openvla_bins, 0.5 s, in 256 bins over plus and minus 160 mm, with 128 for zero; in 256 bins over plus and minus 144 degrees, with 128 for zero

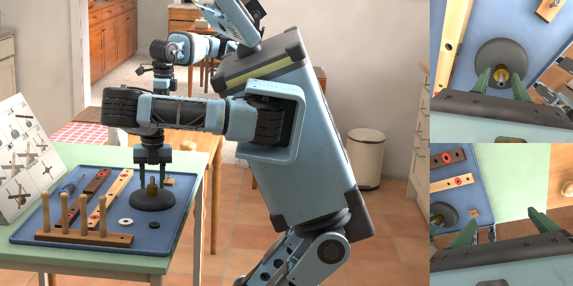R -175 -104 2056, -4 95 31, 10 -31 95, 110. L -186 122 1815, -4 95 31, 99 -2 16, 44. Base. Camera 759, 4 -95 -32

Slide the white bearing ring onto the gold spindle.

128 128 128 128 128 128 255 118 104 87 128 121 126 138 128 128 128
